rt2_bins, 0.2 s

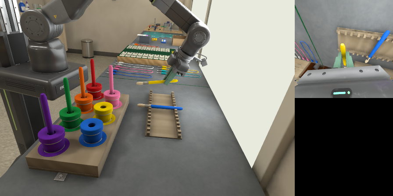R 571 101 93, -44 7 -90, 36 -90 -25, 11. Camera 693 -635 382, -23 86 -46, 95 30 7

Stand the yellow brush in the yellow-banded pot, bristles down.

0 117 103 147 163 98 154 254
